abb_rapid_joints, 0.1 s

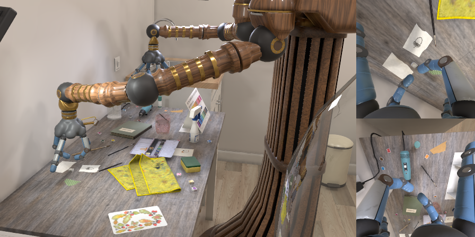R joints 87 82 -91 96 81 -90 -114, 561 -660 214, 0 0 -100, -55 84 0, 21, tips 0 -20 163, 144 0 160, 0 20 163, -146 0 157. L joints 22 71 -92 62 73 -81 31, 817 124 57, -1 3 -100, -98 20 2, 20, tips 0 20 163, 146 0 158, 0 -20 163, -146 0 157. Torso joints 345. Base. Camera 342 1567 749, 3 -95 -33, -100 -4 3
T_ROB_R: MoveAbsJ [87.3,81.5,-90.9,96.1,81.4,-90.0,-114.4], vmax, fine, tool0;
T_ROB_R: g_MoveTo 20.5;
T_ROB_R: Set_thumb [0.0,-20.2,162.6];
T_ROB_R: Set_index [143.5,0.0,159.8];
T_ROB_R: Set_middle [-0.1,19.9,162.8];
T_ROB_R: Set_ring [-145.9,0.0,157.5];
T_ROB_L: MoveAbsJ [21.9,71.3,-92.1,62.3,73.4,-80.8,30.6], vmax, fine, tool0;
T_ROB_L: g_MoveTo 20.3;
T_ROB_L: Set_thumb [0.0,20.1,163.0];
T_ROB_L: Set_index [145.7,0.0,157.5];
T_ROB_L: Set_middle [0.2,-19.8,162.5];
T_ROB_L: Set_ring [-146.3,0.0,157.2];
Set_torso [345.4];
Set_base [0.0,0.0,0.0];

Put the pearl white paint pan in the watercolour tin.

T_ROB_R: Set_thumb [0.0,-19.9,161.9];
T_ROB_R: Set_index [147.4,0.0,155.9];
T_ROB_R: Set_middle [-0.1,19.8,162.4];
T_ROB_R: Set_ring [-146.4,0.0,157.5];
T_ROB_L: MoveAbsJ [21.7,71.3,-92.1,61.7,72.7,-80.3,30.4], vmax, fine, tool0;
T_ROB_L: g_MoveTo 20.8;
T_ROB_L: Set_index [145.8,0.0,157.4];
T_ROB_L: Set_middle [0.2,-19.9,162.5];
T_ROB_L: Set_ring [-146.7,0.0,157.5];
Set_base [0.0,-0.1,0.0];
